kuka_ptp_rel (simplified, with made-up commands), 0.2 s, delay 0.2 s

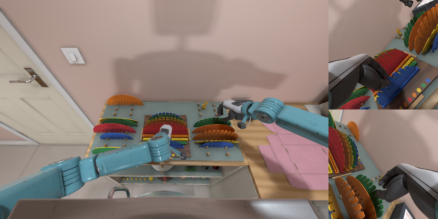R joints 44 62 -68 101 48 -34 26, 477 -291 185, 7 5 -100, 92 38 8, 14, tips 15 33 124, 21 61 125, 4 63 125. L joints 30 13 -75 100 -9 -81 69, 382 -10 128, 9 2 -100, -99 13 -8, 2, tips 15 -37 124, 21 -55 125, 4 -54 126. Torso joints 475. Base. Head 0 52. Camera 100 0 725, 62 0 -79, 0 -100 0

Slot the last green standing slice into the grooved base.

R: PTP_REL {A1 -0.67, A2 -4.72, A3 1.66, A4 -3.29, A5 -5.50, A6 -5.61, A7 7.67}
R: GRIP(14.8)
R: SET_thumb({thumb_x -0.5, thumb_y -7.0, thumb_z 2.0})
R: SET_index({index_x 0.5, index_y 5.5, index_z 2.1})
L: PTP_REL {A1 1.91, A2 8.26, A3 2.25, A4 6.73, A5 6.16, A6 3.39, A7 -4.10}
L: GRIP(19.5)
